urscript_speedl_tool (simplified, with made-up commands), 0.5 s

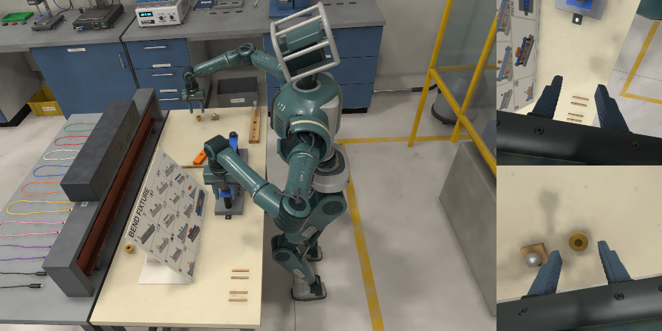R -359 1034 1588, 0 100 0, -100 0 6, 50. L -155 883 829, 0 100 0, 100 0 -6, 45. Base. Camera 1099, -6 67 74, 100 9 0

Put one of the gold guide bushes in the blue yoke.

right: speedl(in_tool([0.001, 0.001, 0.009, 0.00, 0.00, 0.00]), a=5)
right: rq_move(139)
left: speedl(in_tool([0.000, 0.000, 0.000, 0.00, 0.00, 0.00]), a=5)
left: rq_move(151)
set_base([0.000, 0.000, 0.000])
